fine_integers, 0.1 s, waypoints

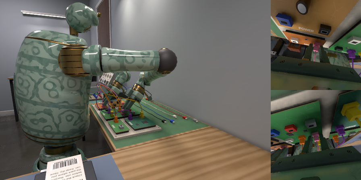R 334 -68 849, -61 -1 -79, 1 -100 1, 25. L 270 113 849, -62 0 -79, 0 -100 0, 23. Base. Camera 47 -824 1121, 41 89 -20, 91 -42 1
33410,-6793,84862,29620,42,-10185,2513,26966,11325,84902,-29647,53,10280,2279,0,0,0

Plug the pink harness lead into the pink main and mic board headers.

33438,-6790,84730,29750,99,-10170,2484,26970,11128,84490,-29767,-69,10078,2484,-1,15,3
